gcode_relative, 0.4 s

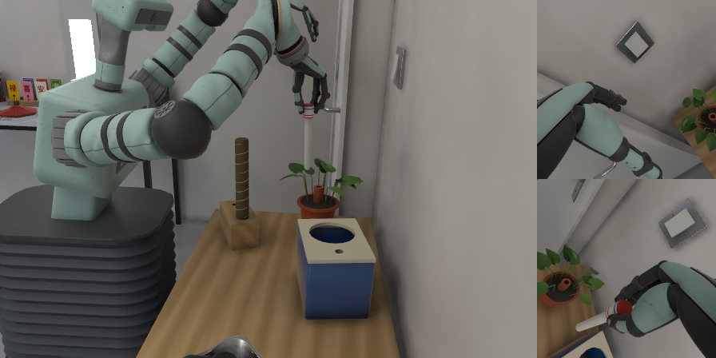R 559 -145 364, 0 0 -100, 84 55 0, 15, tips 13 22 105, 18 49 106, 3 51 105. L 528 80 488, 0 0 -100, -100 0 0, 81, tips 13 10 103, 18 -89 104, 3 -90 105. Base. Camera 504 -1103 569, -3 93 -36, 100 3 1

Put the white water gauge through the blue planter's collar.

T1 G91 G1 X36.8 Y-83.2 Z-27.9 A0.0 B0.2 C3.5 S0.1
T2 G91 G1 X0.0 Y-0.4 Z0.0
